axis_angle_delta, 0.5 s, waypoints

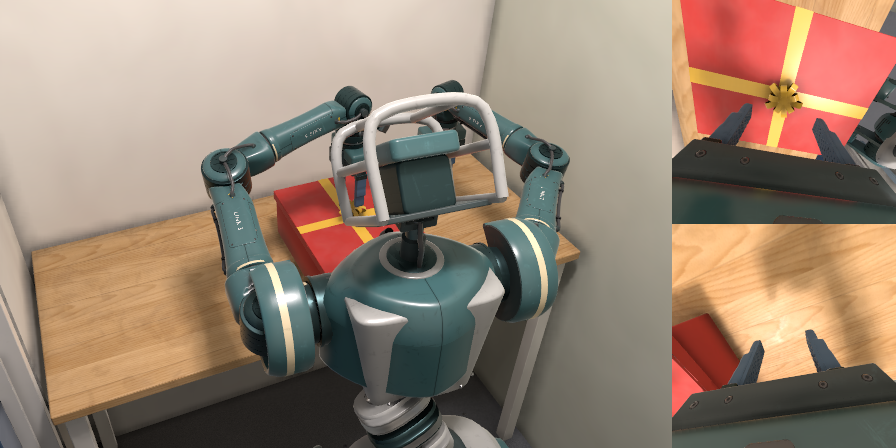R 579 -319 126, 1 1 -100, 0 -100 -1, 59. L 448 -41 206, 1 0 -100, -99 -11 -1, 85. Base. Camera -678 357 1033, 75 -25 -61, -30 -95 2

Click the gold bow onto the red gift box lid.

right position: 0.0 0.0 0.0
left position: -5.2 18.9 1.0; rotation: 0.37 0.44 0.82 0.1
